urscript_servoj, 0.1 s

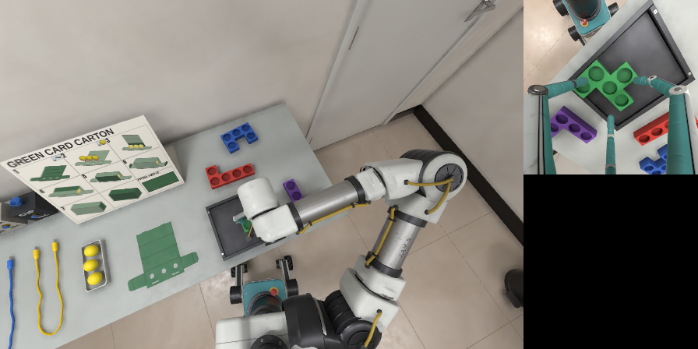R joints 137 32 -89 140 120 -82 70, 398 -13 893, 1 0 -100, 81 59 1, 100, tips 0 -56 199, 49 28 199, -48 28 199. Torso joints 156. Base. Camera 273 -10 1640, 36 -4 -93, -11 -99 0
servoj([2.3951, 0.5566, -1.5529, 2.4351, 2.0940, -1.4263, 1.2157])
rq_move(110)
set_thumb([0.000, -0.056, 0.199])
set_index([0.049, 0.028, 0.199])
set_middle([-0.048, 0.028, 0.199])
set_torso([0.156])
set_base([0.000, 0.000, 0.0000])

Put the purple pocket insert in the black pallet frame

servoj([2.4517, 0.6670, -1.6199, 2.4412, 2.1138, -1.4356, 1.4444])
rq_move(109)
set_thumb([0.000, -0.057, 0.199])
set_middle([-0.049, 0.028, 0.199])
